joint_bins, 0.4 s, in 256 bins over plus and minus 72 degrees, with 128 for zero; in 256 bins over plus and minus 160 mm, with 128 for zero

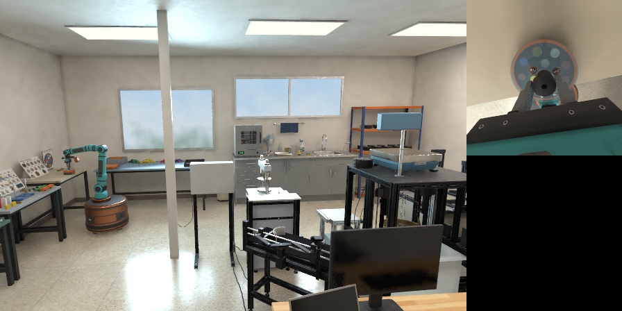R joints 24 -13 112 0 80 172, 486 -186 107, 0 0 -100, -27 -96 0, 43. Base. Camera -508 4426 897, -33 -93 -16, -94 33 -1

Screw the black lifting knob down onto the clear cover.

128 128 128 128 128 124 125 128 128 128
